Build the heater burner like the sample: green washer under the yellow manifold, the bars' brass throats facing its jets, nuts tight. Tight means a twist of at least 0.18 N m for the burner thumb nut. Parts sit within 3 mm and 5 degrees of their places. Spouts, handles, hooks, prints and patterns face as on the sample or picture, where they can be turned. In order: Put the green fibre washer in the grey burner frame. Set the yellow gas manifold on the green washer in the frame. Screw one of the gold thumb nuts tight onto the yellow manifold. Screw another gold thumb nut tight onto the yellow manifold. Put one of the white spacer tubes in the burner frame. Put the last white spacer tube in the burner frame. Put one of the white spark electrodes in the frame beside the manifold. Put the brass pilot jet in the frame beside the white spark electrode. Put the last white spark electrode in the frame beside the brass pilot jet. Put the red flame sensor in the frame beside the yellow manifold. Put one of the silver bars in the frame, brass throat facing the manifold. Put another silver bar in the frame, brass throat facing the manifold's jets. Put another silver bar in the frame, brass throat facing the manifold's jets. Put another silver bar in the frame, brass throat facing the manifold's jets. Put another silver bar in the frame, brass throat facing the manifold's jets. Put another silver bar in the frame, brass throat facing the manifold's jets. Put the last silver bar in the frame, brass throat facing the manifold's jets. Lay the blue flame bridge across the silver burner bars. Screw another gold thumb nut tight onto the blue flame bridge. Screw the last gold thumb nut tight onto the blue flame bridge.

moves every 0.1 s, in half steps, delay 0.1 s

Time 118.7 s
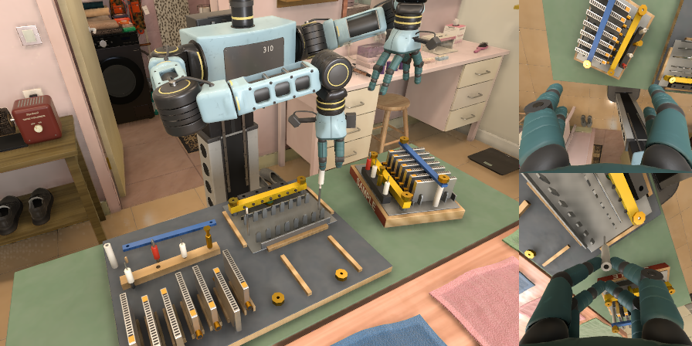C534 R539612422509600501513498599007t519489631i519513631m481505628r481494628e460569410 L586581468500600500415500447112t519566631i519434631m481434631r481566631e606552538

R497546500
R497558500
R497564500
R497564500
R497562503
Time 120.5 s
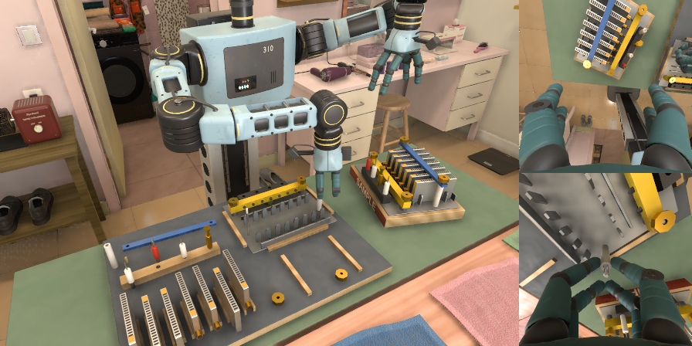C534 R539632422509600501513498599014t519485631i519515631m481508629r481491628e458578410 L586581468500600500415500447112t519566631i519434631m481434631r481566631e606552538

R494442502t500497500i500502500m500508502r500493502
R486422499t500498500i500501500m500506502r500494502
R461418488t500499500m500504501
R429432478r500497501
R395460465m500502500r500498500
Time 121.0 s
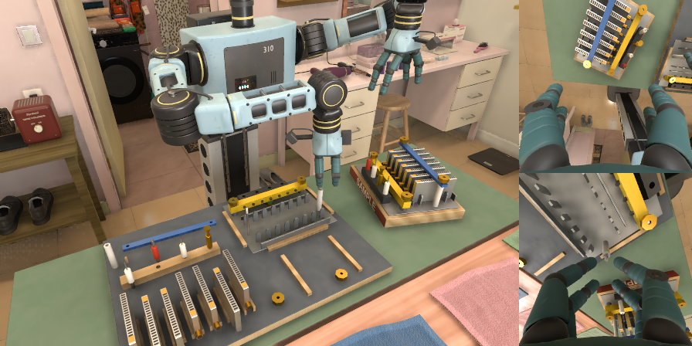C534 R537620421509600501513498599022t519481631i519519631m481517631r481483631e456573409 L586581469500600500415500447112t519566631i519434631m481434631r481566631e606552538

R370484458
R356500453
R352508452500500503500
R351510453
R351510453
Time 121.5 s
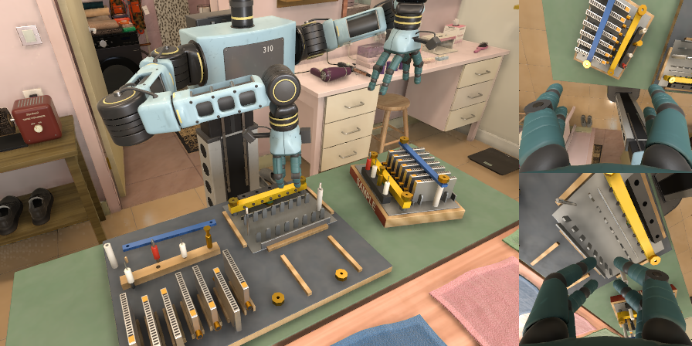C534 R511616412510600501513498599022t519481631i519519631m481519631r481481631e430572407 L586581468500600500415500447112t519566631i519434631m481434631r481566631e606552538

R352510455500500503500
R354510453
R354508453498500501500
R352510452
R352510452
